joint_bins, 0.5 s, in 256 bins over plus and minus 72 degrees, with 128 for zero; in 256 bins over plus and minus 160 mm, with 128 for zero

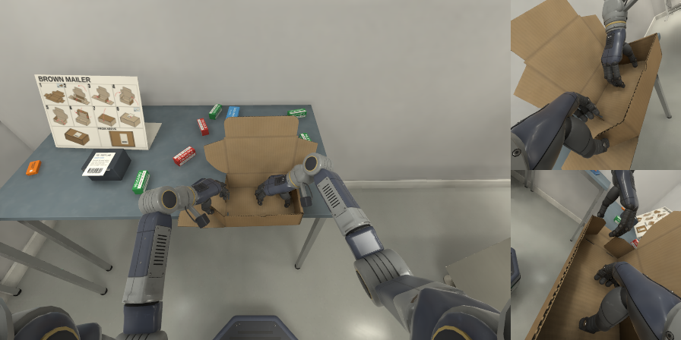R joints 16 35 -37 62 55 -76 -70, 519 -63 16, 1 0 -100, 14 99 1, 76, tips 16 -1 124, 21 92 125, 4 90 124, -12 92 122, -28 94 107. L joints 15 7 -13 98 31 -68 -40, 487 127 66, 13 -10 -99, -79 59 -17, 47, tips 16 -15 125, 21 -77 125, 4 -77 125, -12 -78 122, -27 -80 110. Torso joints 633. Base. Head 0 50. Camera 106 1 691, 64 0 -76, 0 -100 0

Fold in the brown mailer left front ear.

128 128 128 128 128 128 128 196 128 128 128 128 128 128 128 129 128 128 128 128 128 128 128 113 133 119 124 114 138 152 119 128 127 128 128 128 128 128 128 128 128 128 128 128 128 128 128 128 128 128 128 128
